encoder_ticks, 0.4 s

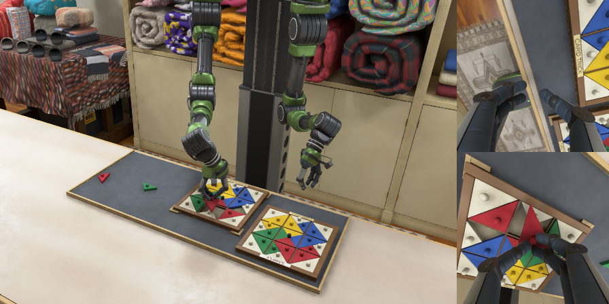R joints -27 39 55 36 -100 92, 574 95 985, -4 -11 -99, 53 -85 7, 2, tips 0 -11 145, 12 13 147, -12 4 145. L joints 41 -16 128 34 -90 125, 351 372 996, 0 0 -100, 93 -36 0, 20, tips 0 19 145, 12 -18 146, -12 -18 146. Torso joints 753. Base. Camera 1616 678 1809, -79 -40 -48, -46 89 3
1736,2486,2673,2458,915,3093,2,0,-11,145,12,13,147,-12,4,145,2512,1870,3499,2440,1025,3471,20,0,19,145,12,-18,146,-12,-18,146,753,0,0,2048

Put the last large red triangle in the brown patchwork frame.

1718,2469,2677,2474,982,3180,0,0,-9,144,12,10,145,-12,5,145,2512,1870,3499,2440,1025,3471,20,0,19,145,12,-18,146,-12,-17,146,753,0,0,2048
